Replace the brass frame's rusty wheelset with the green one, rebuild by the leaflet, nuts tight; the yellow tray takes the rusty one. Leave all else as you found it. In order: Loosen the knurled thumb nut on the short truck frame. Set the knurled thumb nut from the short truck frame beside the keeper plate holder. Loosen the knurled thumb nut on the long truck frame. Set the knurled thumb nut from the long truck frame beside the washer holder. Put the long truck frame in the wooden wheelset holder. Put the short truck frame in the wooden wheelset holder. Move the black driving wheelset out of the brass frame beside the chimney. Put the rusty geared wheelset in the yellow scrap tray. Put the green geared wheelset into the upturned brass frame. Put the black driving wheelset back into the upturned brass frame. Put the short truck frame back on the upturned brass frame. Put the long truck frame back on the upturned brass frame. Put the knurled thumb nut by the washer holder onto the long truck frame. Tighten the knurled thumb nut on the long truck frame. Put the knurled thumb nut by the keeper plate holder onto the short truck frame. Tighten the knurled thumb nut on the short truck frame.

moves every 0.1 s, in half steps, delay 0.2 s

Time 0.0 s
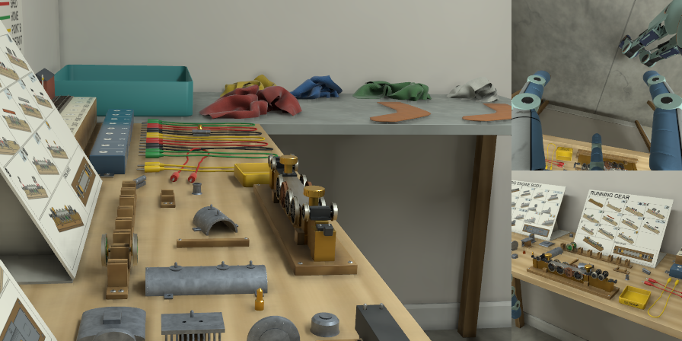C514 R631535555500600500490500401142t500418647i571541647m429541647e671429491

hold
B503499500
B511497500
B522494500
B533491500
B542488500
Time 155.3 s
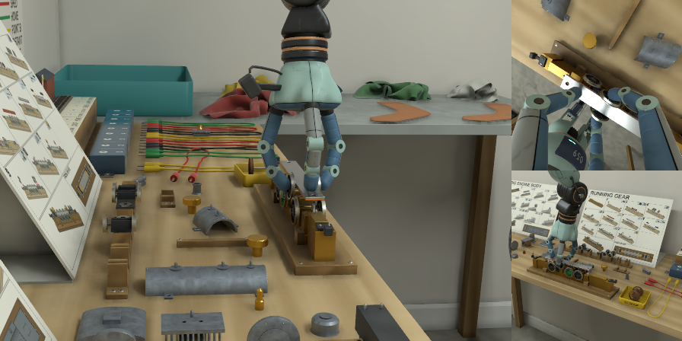C514 R519563477504598479486521597044t500466646i524514647m474514647e574436498

hold
R500500500
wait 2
R500502500497500501500
R499506502496502500500
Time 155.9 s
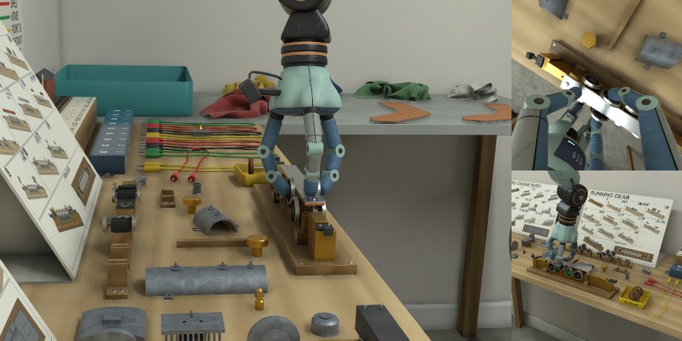C514 R519564477504598479486521597044t500466646i524514647m474514647e573437498

R498508503494502499500
R498508503492500498500
R499508502489500499500
R501508503488500498500
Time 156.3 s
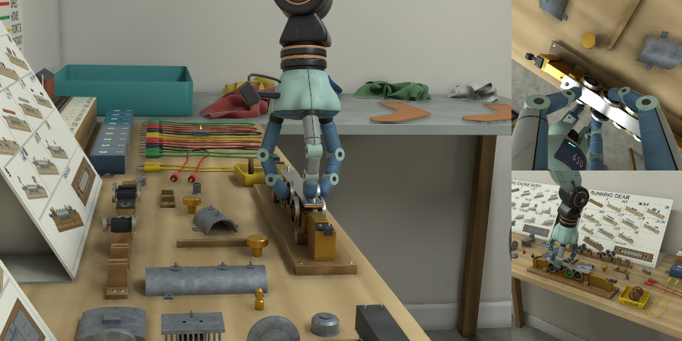C514 R519565477504597475487525596044t500466646i524514647m474514647e572438499

R500506504485500498500
R498506503485500498500
R499504502491500500500
R500502500
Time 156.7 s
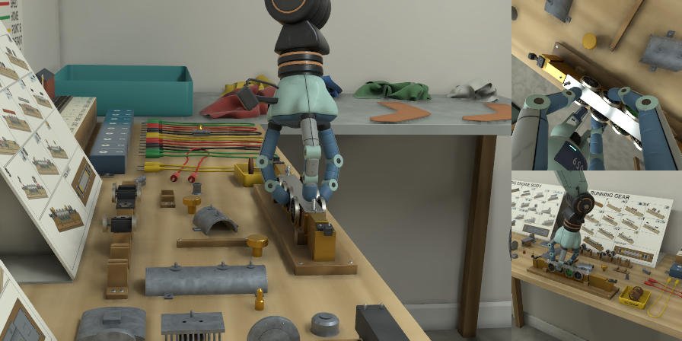C514 R519567477505594465487535593044t500466646i524514647m474514647e569440502

hold
hold
Ri504502500m496502500
Ri503502499
Rm497502499
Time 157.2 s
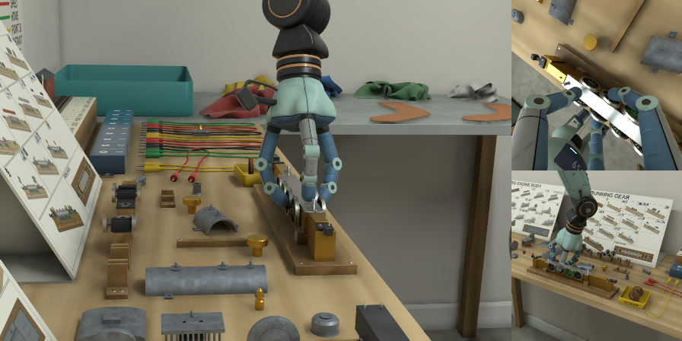C514 R519567477505593463487537592044t500466646i524514647m474514647e568440502

R500500500498500499500i504502499m496502499
Ri505503500m496503500
Ri505503500
hold
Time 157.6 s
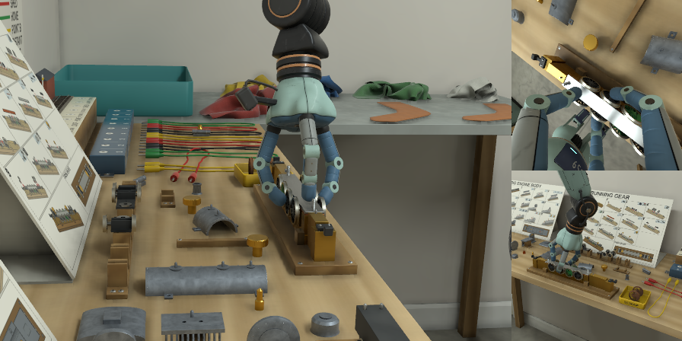C514 R519567477506592462487538592050t500466646i528516646m470517647e568440502

Rm499501500
hold
hold
R502486501
R502470501
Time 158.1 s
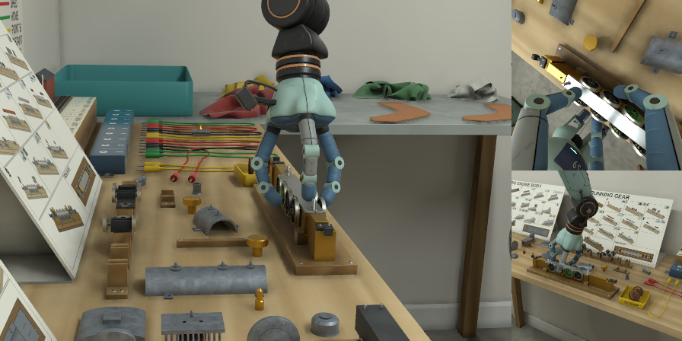C514 R519567477506592462487538592056t500466646i532518646m467519647e568440502

R500464500
R500466500
R500480500
hold
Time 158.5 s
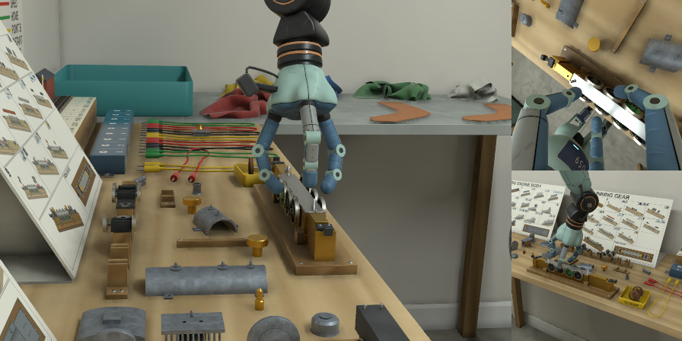C514 R519561478506592462487538592056t500466646i532518646m467519647e573437502

hold
R498488499t500505500i495498500m506497499
R493476496i491495500m509495499
R470470488502500501500m505497500
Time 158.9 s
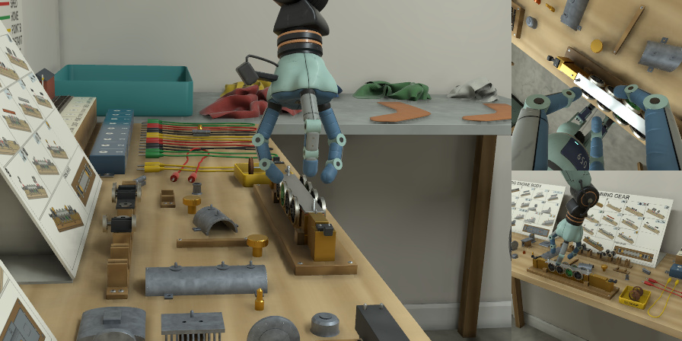C514 R519559477506592462487538592056t500466646i532518646m467519647e574436502

R444470481504500500500t500503500i496498500m504498500
R423482471504500500500t500501500m501500500
R408496467504500500500t500504499i496498498m506497498
R405502465506500501500t500501500i499499500m502498500
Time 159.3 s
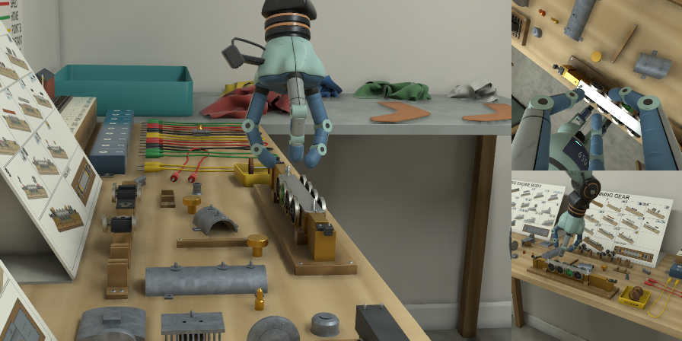C514 R510553474506593464487536592041t500472646i525514646m474515647e571438500

R403500464t500503499i496497499m504497499
R406500464503500502500t500507498i492495497m508495497
R405502465505500503500t500501500i499499500m502499500
R403504464505502503500t500497501i503502501m498501501
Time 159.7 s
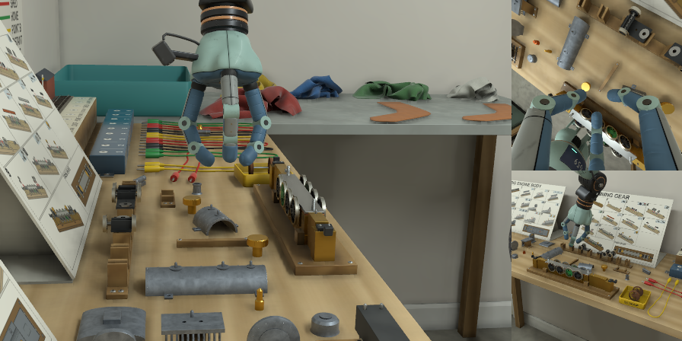C514 R489553467506595468487533594035t500474646i522513646m478513646e557449496

R407508466505502503500t500495502
R426528473503500502500
R448548482i501501501
R471550491501500503500
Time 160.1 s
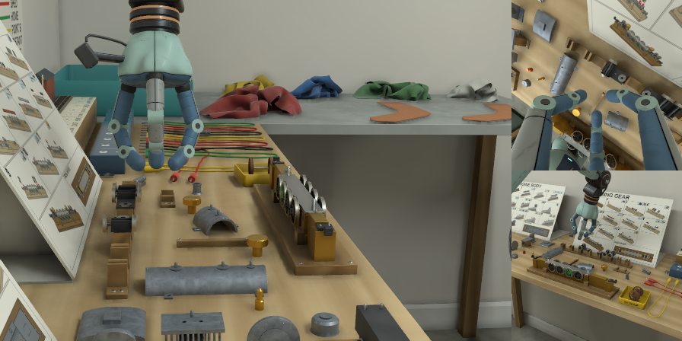C514 R469554460505596472487528595036t500473646i523513646m478513646e545465490

R489540496
R498520499
R502506501
hold
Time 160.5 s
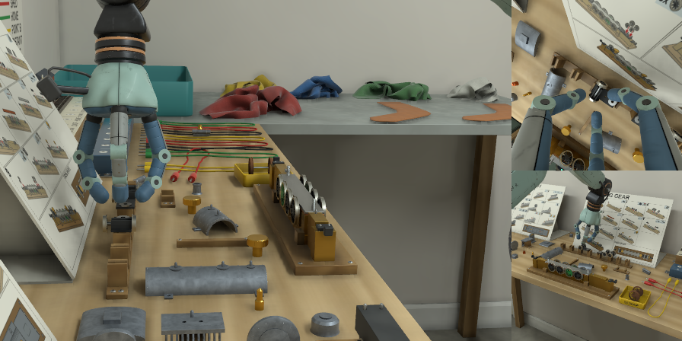C514 R463564458504596473487528595037t500473647i523514647m477513646e540472489

R500500500
R500502500
R500508500
R500516500500502500500
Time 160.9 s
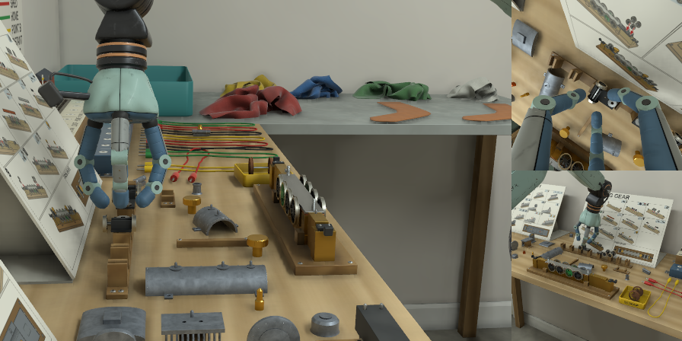C514 R464564458504596473487528595037t500473647i523514647m477513646e541472489

R500522500
R500524500500502500500
R500522500500502500500
R500518500500502500500
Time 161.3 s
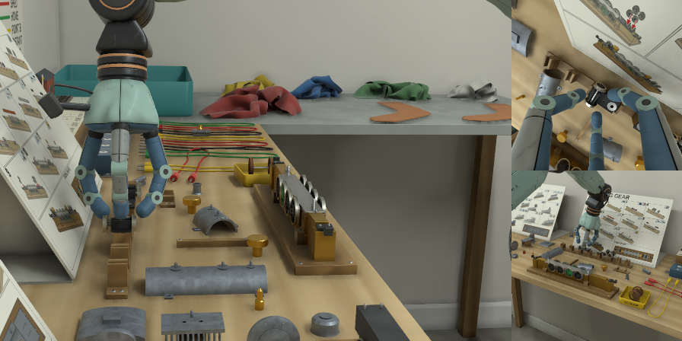C514 R464569458504596473488528595037t500473647i523514647m477513646e540473489

R500512500
hold
hold
hold
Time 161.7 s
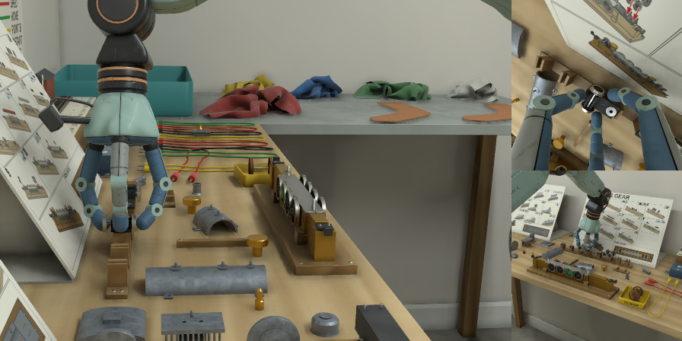C514 R464571458504596473489528595037t500473647i523514647m477513646e539475489

Rt500506500i497498501m503498501
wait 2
Ri496498500m504498501
Ri495497499m504498500
Ri495497499m505498499
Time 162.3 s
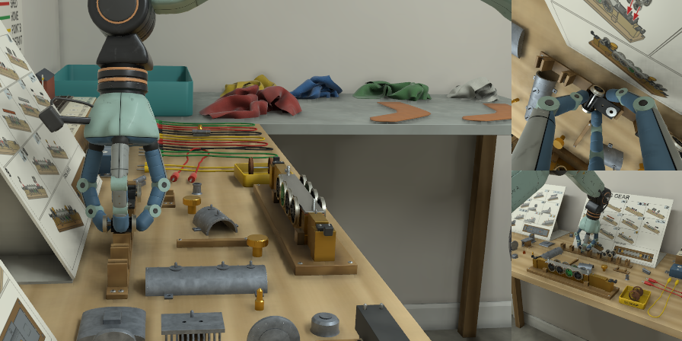C514 R464571458503596473489528595029t500478647i521512648m480511647e539474489

Ri495497499m505497499
Ri494497499m506497498
Rt500501499i494498498m507497497
Rt500502499i492498497m508498497
Rt500503499m509499497
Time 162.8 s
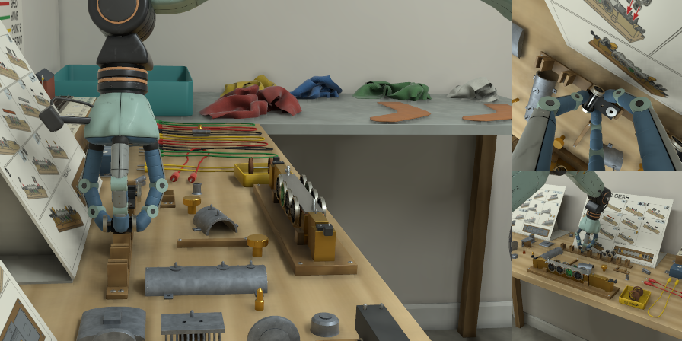C514 R464571458503596473489528595025t500478647i518510648m482509648e539474489

Rt500504499i491499497m509500497
hold
hold
hold
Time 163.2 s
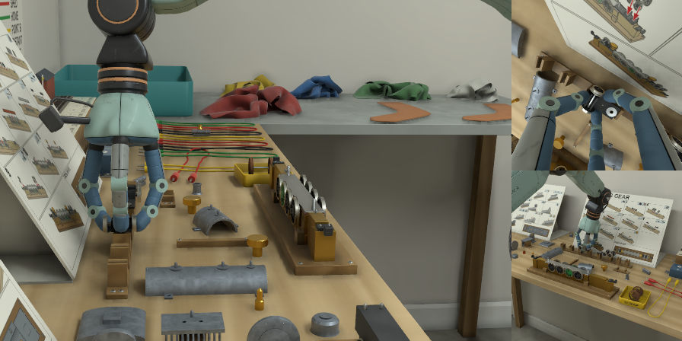C514 R464571458503596473489528595024t500480646i518510648m483510647e539475489

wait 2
R500492500
R500486500
R500480500
R500478500
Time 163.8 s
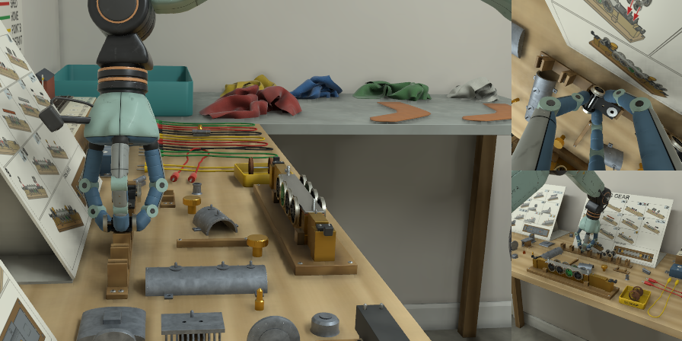C514 R464570458503596473489528595024t500480646i518510648m483510647e539474489

R501484498
hold
R500500500
hold
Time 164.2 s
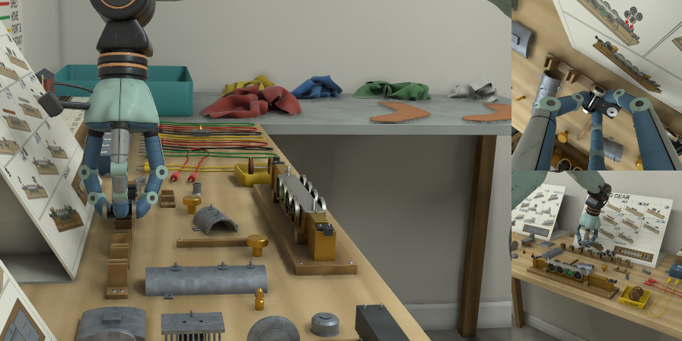C514 R464567458503596473489528595024t500480646i518510648m483510647e540472489

R500498500
R500486500
R504474500
R522464501
R546462500
